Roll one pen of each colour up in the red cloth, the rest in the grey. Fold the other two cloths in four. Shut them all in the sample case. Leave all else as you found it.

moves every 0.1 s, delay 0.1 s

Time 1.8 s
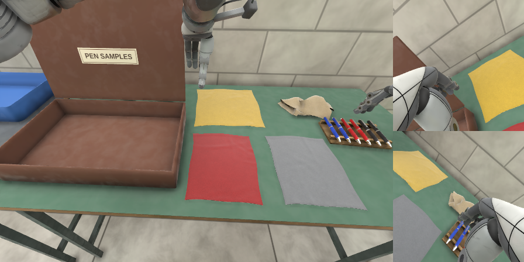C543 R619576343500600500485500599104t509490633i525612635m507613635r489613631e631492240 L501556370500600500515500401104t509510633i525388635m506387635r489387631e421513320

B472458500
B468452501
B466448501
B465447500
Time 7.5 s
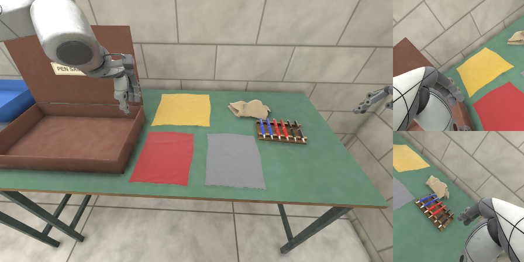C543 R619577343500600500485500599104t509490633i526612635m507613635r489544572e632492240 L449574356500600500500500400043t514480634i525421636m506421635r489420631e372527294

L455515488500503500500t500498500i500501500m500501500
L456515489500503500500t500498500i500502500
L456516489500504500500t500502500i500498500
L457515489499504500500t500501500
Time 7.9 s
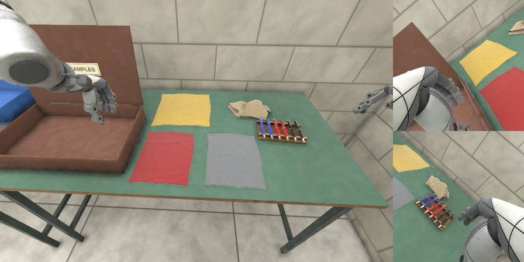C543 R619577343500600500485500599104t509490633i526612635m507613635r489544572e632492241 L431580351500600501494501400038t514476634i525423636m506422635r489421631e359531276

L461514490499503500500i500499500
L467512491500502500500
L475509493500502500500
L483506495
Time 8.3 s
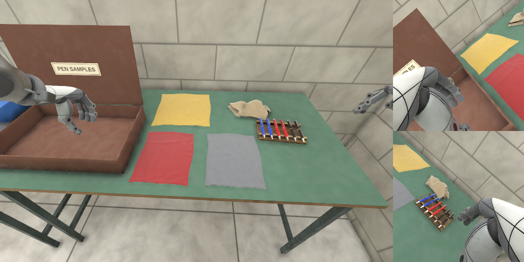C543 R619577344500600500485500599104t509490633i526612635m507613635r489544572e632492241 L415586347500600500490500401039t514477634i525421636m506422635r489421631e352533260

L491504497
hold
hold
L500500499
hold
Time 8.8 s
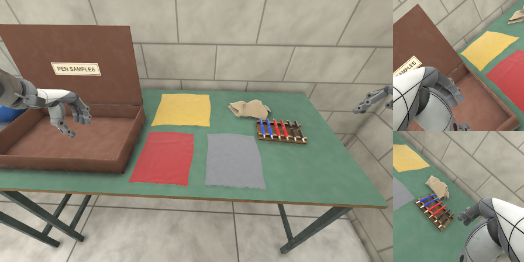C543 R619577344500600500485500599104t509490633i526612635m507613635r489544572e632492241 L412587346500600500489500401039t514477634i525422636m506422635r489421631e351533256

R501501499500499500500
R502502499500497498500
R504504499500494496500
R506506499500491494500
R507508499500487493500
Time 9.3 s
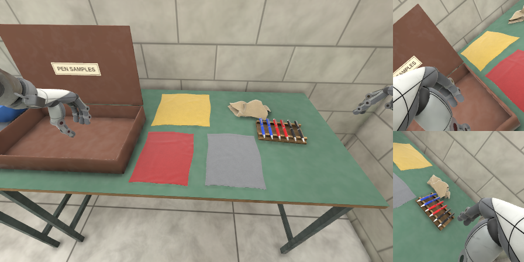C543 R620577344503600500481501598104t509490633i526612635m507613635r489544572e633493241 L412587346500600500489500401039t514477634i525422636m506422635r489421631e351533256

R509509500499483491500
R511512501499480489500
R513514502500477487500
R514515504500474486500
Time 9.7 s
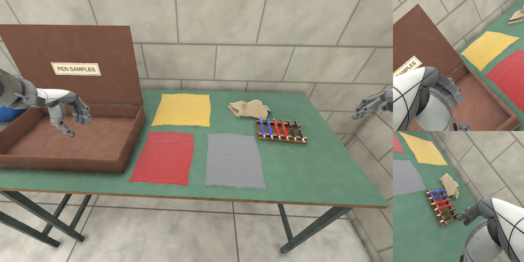C543 R624581344515599501458505591104t509490633i526612635m507613635r489544572e637498243 L412587346500600500489500401039t514477634i525422636m506422635r489421631e351533256

R514516505499471484500
R514518508499468483500
R514520511500465482500e515525517
R513521513500462481500e515527519
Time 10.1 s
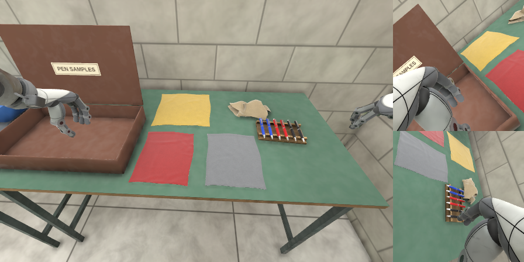C543 R631588348534593512427518566104t509490633i526612635m507613635r489544572e643506248 L412587346500600500489500401039t514477634i525422636m506422635r489421631e351533256

R512521516499460480500e513526523
R510520519499458480500e510524526
R506520523499455480500e509525527
R503520525499453480500
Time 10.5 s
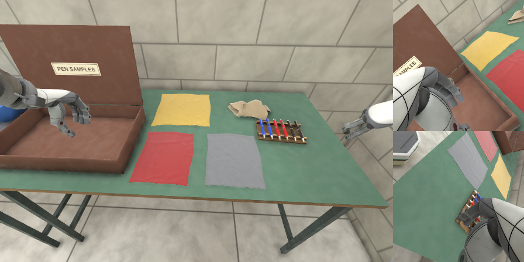C543 R636596356545581537411542517104t509490633i526612635m507613635r489544572e648517257 L412587346500600500489500401039t514477634i525422636m506422635r489421631e351533256

R500518527499452481500
R497518528498452481500
R493516529497451481500e498518537
R489514530497451482500e495515538
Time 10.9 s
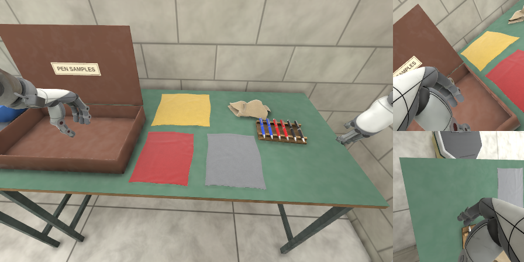C543 R636604369530571564435564459104t509490633i526612635m507613635r489544572e649527271 L412587346500600500489500401039t514477634i525422636m506422635r489421631e351533256

R486510530496451483500e492512539
R485510527494452483500e490511538
R484507526494452484500e488508537
R483505524493454485500e486506536
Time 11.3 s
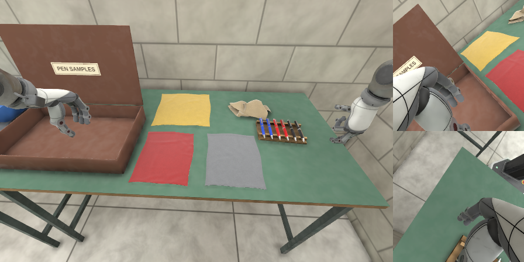C543 R629609382497572570496570428104t509490633i526612635m507613635r489544572e646533287 L412587346500600500489500401039t514477634i525422636m506422635r489421631e351533255

R483502522492457486500e484503535
R483500519491460487500e483502533
R484498517491462488500e483501530
R486496514491465489500e483498527
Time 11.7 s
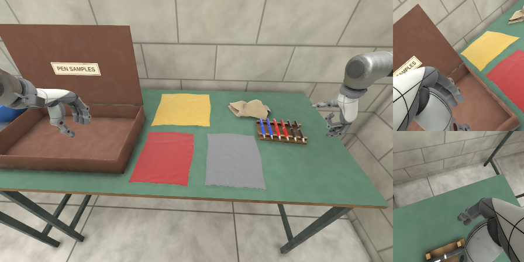C543 R621610390473582551554557438104t509490633i526612635m507613635r489544572e639534301 L412587346500600500489500401039t514477634i525422636m506422635r489421631e351533255

R487494512491469490500e483496524
R489494510491473491500e483496522
R491494508491476491500
R492493506492480493500
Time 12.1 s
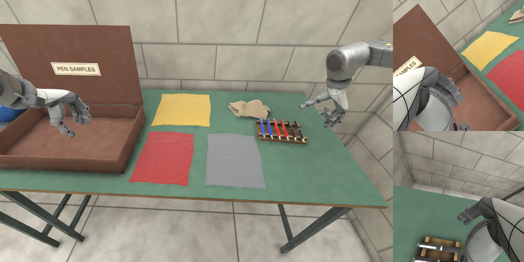C543 R615609395468591524585539465104t509490633i526612635m507613635r489544572e632533311 L412587346500600500489500401039t514477634i525422636m506422635r489421631e351533255

R493494505493483494500
R495495504495487495500
R496496502496491496500
R498497501498494498500
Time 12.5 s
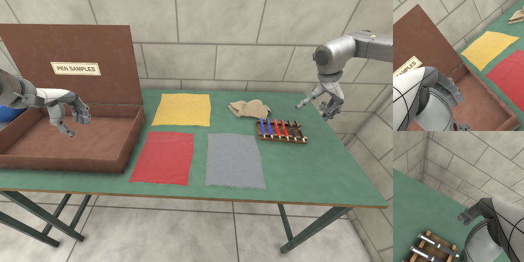C543 R612606396472596506595528485104t509490633i526612635m507613635r489544572e627532316 L412587346500600500489500401039t514477634i525422636m506422635r489421631e351532255

hold
R500500499500500500500
hold
hold
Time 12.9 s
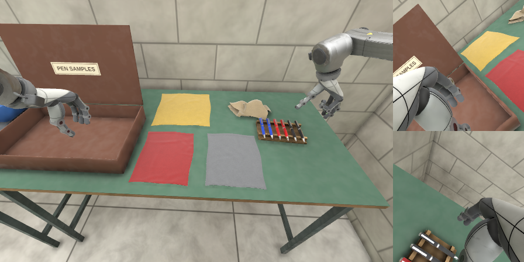C543 R612605397474597503596526490104t509490633i526612635m507613635r489544572e626532317 L412587346500600500489500401039t514477634i525422636m506422635r489421631e351532255

R500500499500500500500
Rt500502501i500499500
R500504499t501506501i500496501m500496500
R500509499t501509501i500493500m500493500
R500512499t502510500i500491500m500490500
R500512499t501507500i500490500m500489500
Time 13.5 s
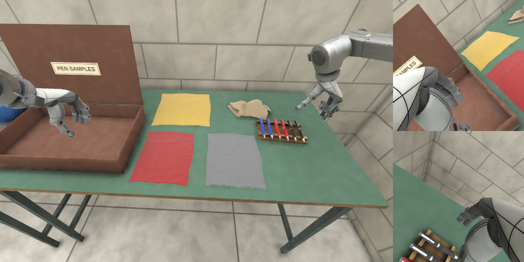C543 R612607397474597503596526490097t509495634i526608636m506609635r489544572e626532317 L412587346500600500489500401039t514477634i525422636m506422635r489421631e351532255

R500511499i500490500m500489500
R500512498t500502499i500489500m500489500
R501512498t501506500i500489500m500490500
R500512499t501509500i500489500m500489500
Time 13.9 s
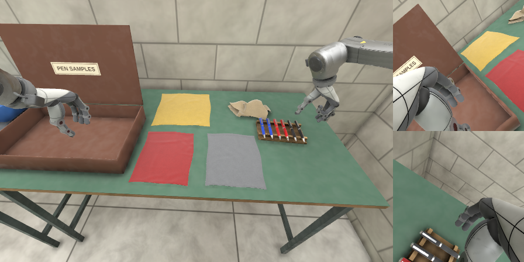C543 R612612397474597503596526489076t511502634i526594636m506595635r489544572e626535318 L412587346500600500489500401039t514477634i525422636m506422635r489421631e351532255

R500512499t502510500i500490500m500489500
R500512499t502510500i500489500m500489500
R500512499t502510500i500489500m500489500
R500512499t502510500i500494500m500495500
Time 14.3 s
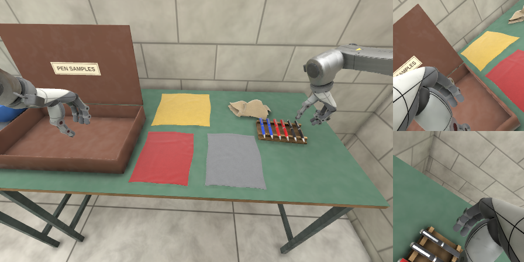C543 R612617396474597503596526489051t512514634i526580636m506581635r489544572e626537319 L412587346500600500489500401039t514477634i525422636m506422635r489421631e351532255

R500512499t502510500i500496500m500495500
R500512499t500500499m500499500
R500509499t500507499i499494499m500493499r500500498
Rt500501500i500499500m500499500r500499500
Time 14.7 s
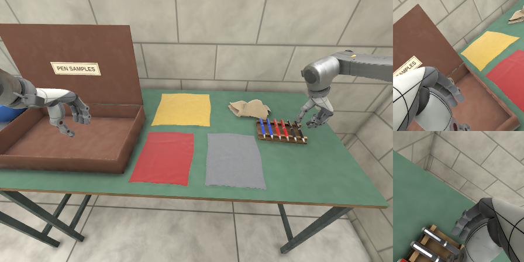C543 R612622397474597503596526489033t514524634i526573636m506574635r489544572e625539319 L412587346500600500489500401039t514477634i525422636m506422635r489421631e351532255

Rt501504501i500501500
Rt500501500i500501500m500501500r500500501
Rt500509499i500496499m500496499r500501498
Rt500502500i500501500m500501500r500501500
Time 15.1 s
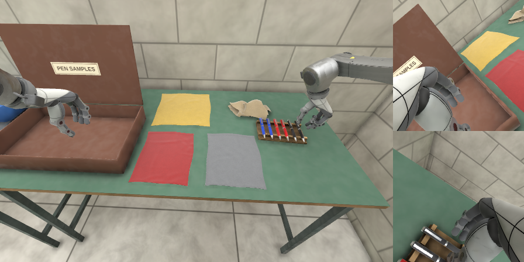C543 R612623397474597503596526489029t515527634i525572635m506572635r489543572e625540320 L412587346500600500489500401039t514477634i525422636m506422635r489421631e351532255

hold
R500500498
hold
hold
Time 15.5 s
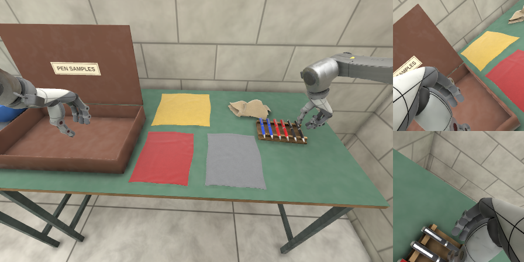C543 R612623396474597503596526489027t515529634i525572635m506573635r489544571e625539319 L412587346500600500489500401039t514477634i525422636m506422635r489421631e351532255

R500501499
R500503499t501503500i500496500m500496500
R501506498i500498500m500499500
R501509498t501511498i499495499m500495499r500500498
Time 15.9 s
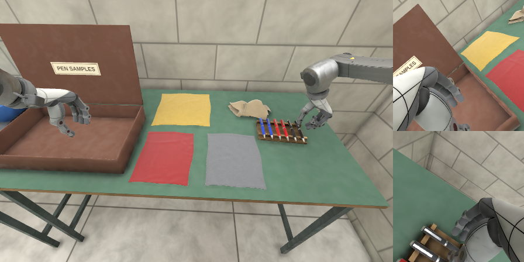C543 R612624396474597503596526489024t515530634i525571635m506571635r489544571e625540319 L412587346500600500489500401039t514477634i525422636m506422635r489421631e351532255

R501511498t500501500i500498500m500498500r500499500
R500512498t500504499i500497499m500497499r500499500e497502504
R500511498t499496501i501501501m500500501
R500510499
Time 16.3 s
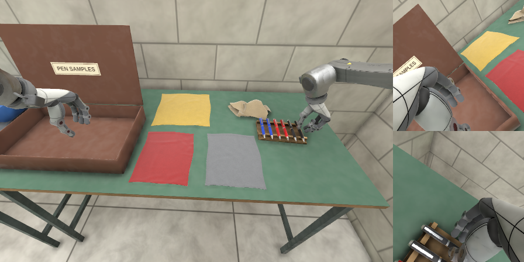C543 R612628396474597503596526489016t516535633i525567635m506568635r489543571e625541320 L412587346500600500489500401039t514477634i525422636m506422635r489421631e351533255

R500509499
R500507500
R500505499
hold
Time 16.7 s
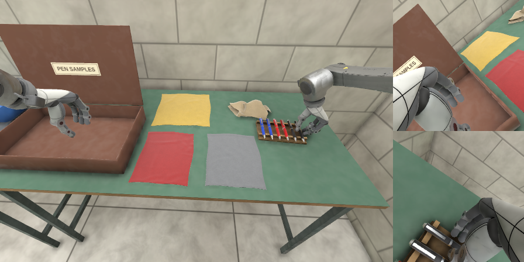C543 R612632396474597503596526489020t516533634i526569636m506569636r489543571e624543321 L412587346500600500489500401039t514477634i525422636m506422635r489421631e351533255

hold
R500500499
hold
Rt500502500i500497500m500498500
Rt501505500i500493499m500494499
R499500499
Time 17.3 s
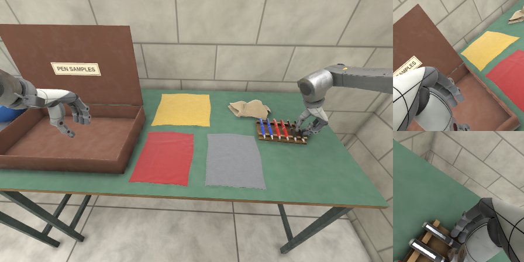C543 R612632396474597503596526489018t516533634i526568636m506568636r489543571e624543321 L412587346500600500489500401039t514477634i525422636m506422635r489421631e351533255

Rt501504500i500494500m500495500
Rt501504500i500496500m500496500
Rt500502500i499501500m501500500
Rt500504499i499498499m500499499
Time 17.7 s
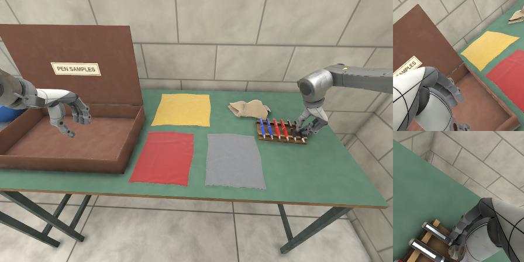C543 R612632396474597503596526489008t516537635i526562636m506562636r489543571e624543321 L412587346500600500489500401039t514477634i525422636m506422635r489421631e351533255

Rt501508497i499496498m500497498r500501497
Rt501511496i499493498m499495497r500500497
Rt501510497i499494498r500500497
Rt501510497i499494498m500494498r500500497
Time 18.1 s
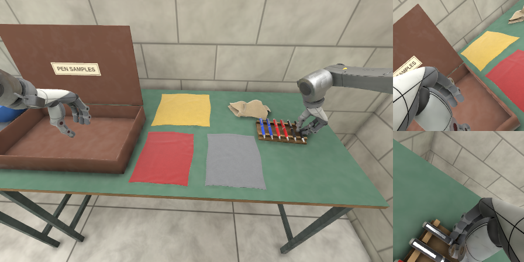C543 R612632396474597503596526489007t517539634i526562635m506562635r489543568e624543321 L412587346500600500489500401039t514477634i525422636m506422635r489421631e351533255

Rt500510497m500495498r500500497
Rt500510497r500501497
Rt500510497r500501497
Rt500510497r500501497
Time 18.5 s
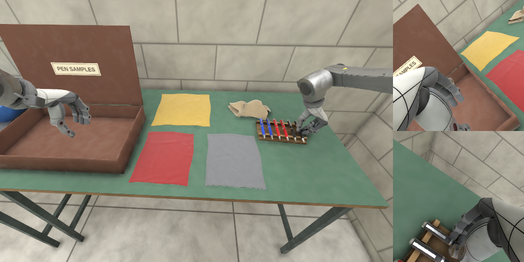C543 R612632396474597503596526489007t517539634i526562635m507562635r489544565e624543321 L412587346500600500489500401039t514477634i525422636m506422635r489421631e351533255

Rt500510497r500501497
Rt500510497
R499500499t500510497r500501498
R499496499t500510497r500501499
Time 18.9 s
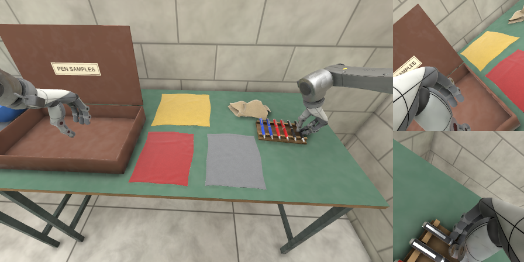C543 R612632396474597503596526489007t517539634i526562635m507562635r489545561e624543321 L412587346500600500489500401039t514477634i525422636m506422635r489421631e351533255

R499493499t500510497r500501499
R500490499t500510497
R500490500t500510497
R500490500t500510497
